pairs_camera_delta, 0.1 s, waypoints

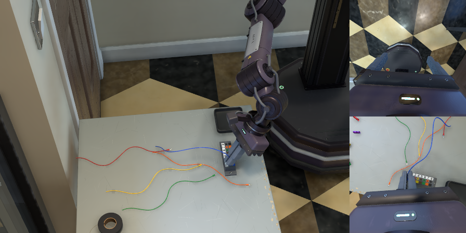R 150 116 1487, -45 71 54, -39 -70 60, 3. L 635 -92 1743, 3 64 77, -100 9 -4, 110. Camera 2027, -3 -64 -77

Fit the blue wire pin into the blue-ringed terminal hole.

R: position x=+1 y=+5 z=+6 rotation rx=+0.4 ry=+0.1 rz=+0.3 grip=+1 | L: position x=+0 y=+0 z=+0 rotation rx=+0.0 ry=+0.0 rz=+0.0
